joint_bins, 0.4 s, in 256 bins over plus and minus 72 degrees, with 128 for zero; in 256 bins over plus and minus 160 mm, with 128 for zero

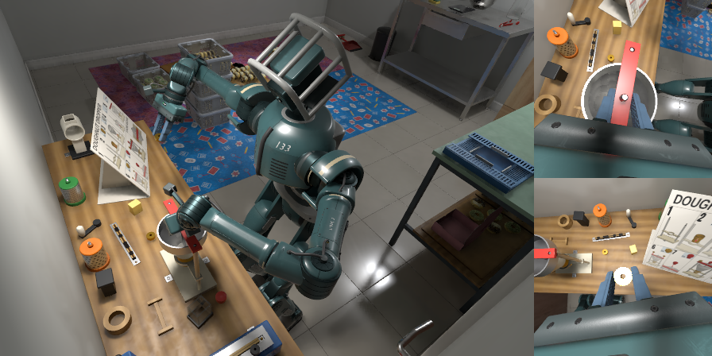R joints 109 78 -76 135 -86 90 47, 376 -267 1107, 49 9 -87, 20 -98 1, 29. L joints 96 42 -89 106 -67 63 -29, 441 44 1023, 0 -57 -82, -100 0 1, 27. Torso joints 371. Base. Camera 630 653 1790, -45 -58 -68, -83 55 8

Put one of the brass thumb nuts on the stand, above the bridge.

128 128 128 128 128 128 128 0 126 128 127 128 126 126 128 1 128 128 128 128
